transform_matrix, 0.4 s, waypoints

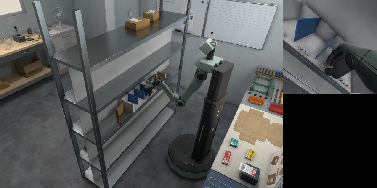R 566 224 56, 2 -3 -100, 96 27 1, 17, tips 19 38 149, 31 74 150, 8 74 150, -13 48 80. Base. Camera -730 1636 1440, 57 -57 -58, -70 -71 1
matrix: -0.269 0.963 0.018 0.566 0.963 0.269 -0.034 0.224 -0.037 0.008 -0.999 0.056; gripper: 0.017; thumb: 0.019 0.038 0.149; index: 0.031 0.074 0.150; middle: 0.008 0.074 0.150; ring: -0.013 0.048 0.080
base: 0.000 0.000 0.000

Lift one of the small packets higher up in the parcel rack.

matrix: -0.279 0.959 0.048 0.532 0.957 0.282 -0.065 0.212 -0.076 0.028 -0.997 0.097; gripper: 0.018; thumb: 0.019 0.037 0.149; ring: -0.013 0.049 0.080
